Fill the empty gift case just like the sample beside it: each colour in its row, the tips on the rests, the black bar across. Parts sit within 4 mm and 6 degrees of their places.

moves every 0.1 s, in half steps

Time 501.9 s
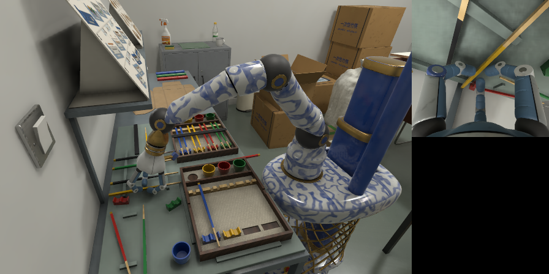C533 R448633381468594485527494404018t500482633i515509632m486509632e543543401

R500508500
R500506500
hold
hold
hold
Rt500506500i496497500m504497500
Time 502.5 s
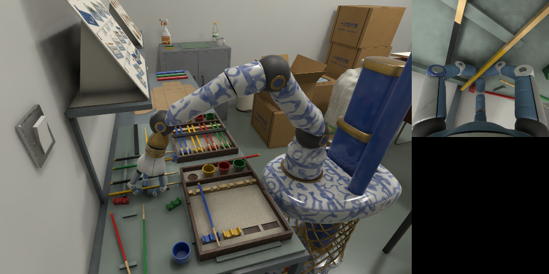C533 R448635381468594485527494404018t500482633i515509632m486509632e542544400

hold
hold
Rt500500499
Rt500504497i495497496m505497496
Rt500508494i490494492m510494492
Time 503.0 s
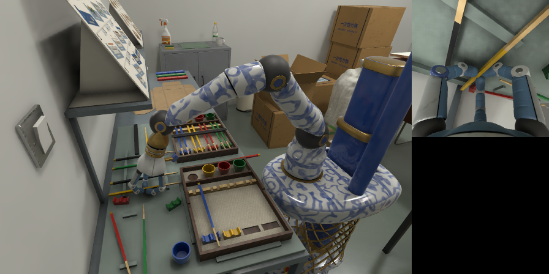C533 R448635381468594485527494404008t500487632i510506632m490506632e542544400

Rt500511492i487492489m513492489
Rt500510493i491493492m510493492
Rt500511494i492493494m508492494
hold
Rm507491494
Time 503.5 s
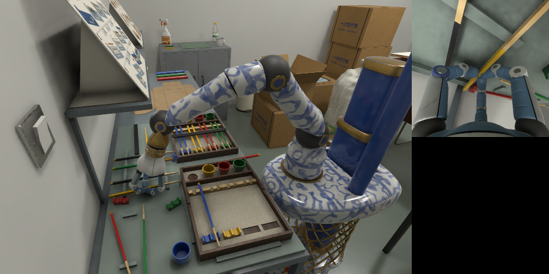C533 R448635381468594485527494404004t500489632i507505631m494507631e542544400

hold
Rt500510493m507490493
R500494500500500502500
R498482500502498508500
R496474498504494512500t500511492i492493493m506489492
R494472496504492514500
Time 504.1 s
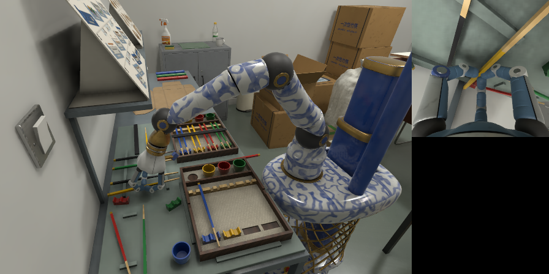C533 R447631381463592486529496404004t500489632i507505631m494506631e545542401

R494476496504492514500
R496478498504494514500
R504480498502502508500
R520482494498512502500
R540484492494524498500m505488492
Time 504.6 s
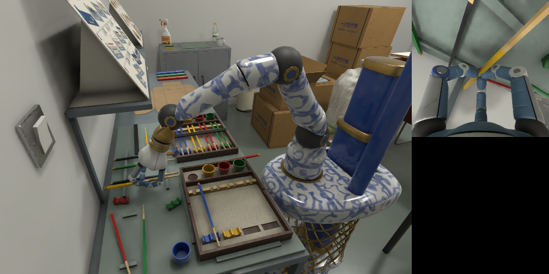C533 R448625380455589487529501404004t500489632i507505631m494506631e550538400

R560482488492538496500
R576482481488552494500
R588486475486564492500e578482459
R594492473486572490500e580488455
R596496469486576492500i493493494m505487492e576494457
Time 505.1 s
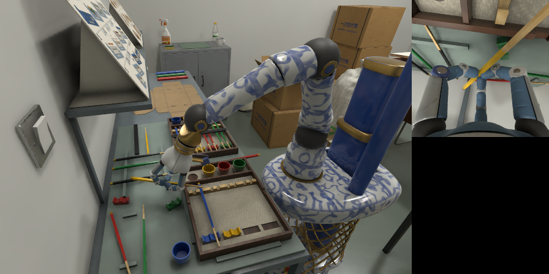C533 R469622375457590499478488403004t500488632i507505631m494506631e569532392

R592500471486578494500e574500457
R590504471488578496500e570508453
R586508469488576498500e568516449
R584512469490574500500
R574514473492568502500i494493494m504487492
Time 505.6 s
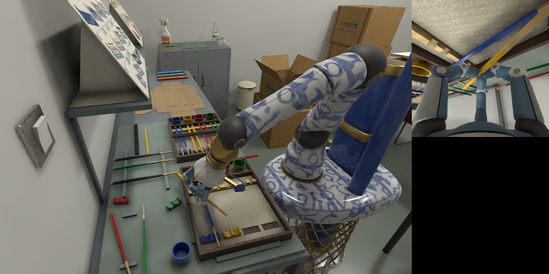C533 R494623367464592515420478444004t500488632i507505631m494506631e589534380

R562514477494558502500
R546516482496544502500
R532514488498532502500
R520512494500520502500
R512512496500510500500
